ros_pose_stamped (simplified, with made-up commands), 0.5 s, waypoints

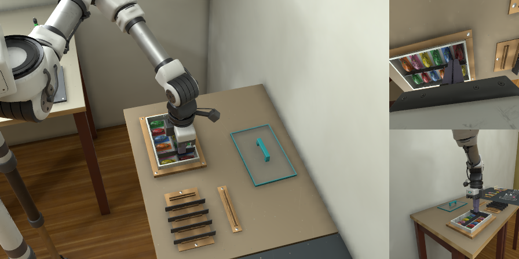R 583 -20 44, -2 1 -100, -13 -99 0, 1. Base. Camera 303 -786 1071, 25 60 -76, 93 -38 0
pose: {position: {x: 0.5829, y: -0.0198, z: 0.0437}, orientation: {x: -0.998, y: 0.063, z: 0.011, w: 0.002}}
gripper: {position: 0.0009}
base: {forward: 0.0000, left: 0.0000, turn_left: 0.000}

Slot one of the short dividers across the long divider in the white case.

pose: {position: {x: 0.5824, y: -0.0196, z: 0.0289}, orientation: {x: -0.998, y: 0.063, z: 0.000, w: 0.003}}
gripper: {position: 0.0000}
base: {forward: -0.0005, left: 0.0002, turn_left: 0.000}
